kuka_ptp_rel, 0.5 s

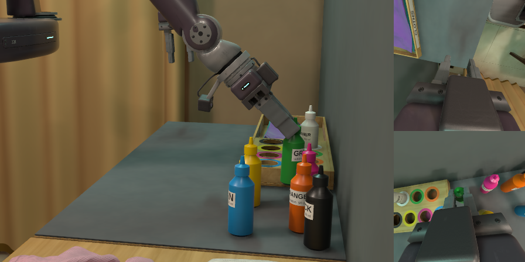R joints -1 49 44 45 -4 -2 4, 703 -175 127, 70 2 -71, 2 -100 -1, 21. L joints 18 17 28 106 4 25 -111, 410 295 200, 8 0 -100, -100 -1 -8, 40. Torso joints 820. Base. Camera 724 -1203 337, -17 96 -21, 98 18 1

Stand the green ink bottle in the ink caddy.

R: PTP_REL {A1 -2.52, A2 -1.36, A3 -2.52, A4 -1.09, A5 8.11, A6 4.75, A7 -7.93}
R: GRIP(15.4)
L: PTP_REL {A1 -0.01, A2 0.08, A3 -0.05, A4 -0.08, A5 -0.02, A6 0.08, A7 0.02}
